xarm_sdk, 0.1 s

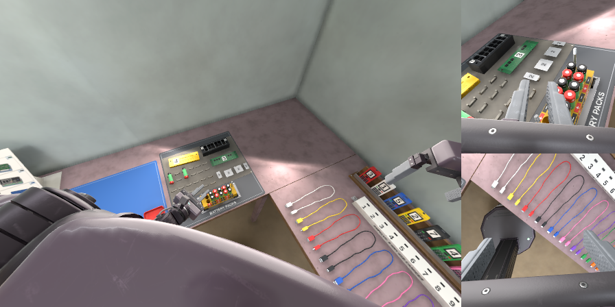R 418 -324 1256, 0 0 -100, 0 -100 0, 110. L 353 232 932, 90 -19 -40, -31 -92 -26, 21. Base. Head 20 54. Camera 121 25 1608, 55 20 -81, 34 -94 0
right.set_servo_cartesian([417.5, -324.4, 1255.9, -180.0, 0.1, 0.0])
right.set_gripper_position(850)
left.set_servo_cartesian([353.3, 232.4, 932.1, -146.9, -61.8, -48.3])
left.set_gripper_position(160)
base.move(0.0, 0.0, 0.0)
head.move(20.1, 54.4)

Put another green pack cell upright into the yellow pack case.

right.set_servo_cartesian([417.9, -324.0, 1255.9, -180.0, 0.0, 0.0])
left.set_servo_cartesian([363.8, 255.0, 928.7, -141.9, -49.6, -64.5])
base.move(0.1, -0.1, 0.0)
